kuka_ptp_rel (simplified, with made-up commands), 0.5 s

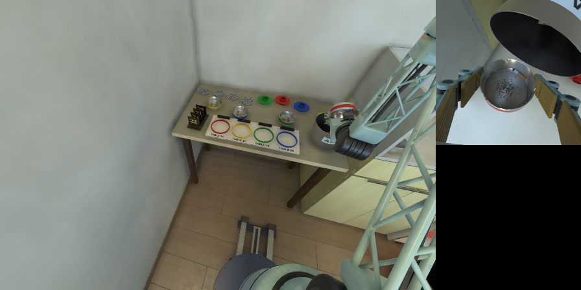R joints 14 47 139 0 -77 154, 828 -195 195, 92 -22 -32, 8 91 -41, 99. Torso joints 155. Base. Camera 53 230 758, 60 16 -79, 26 -97 0

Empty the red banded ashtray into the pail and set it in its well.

PTP_REL {A1 -0.03, A2 6.10, A3 0.08, A4 -0.05, A5 -14.42, A6 7.84}
GRIP(88.5)
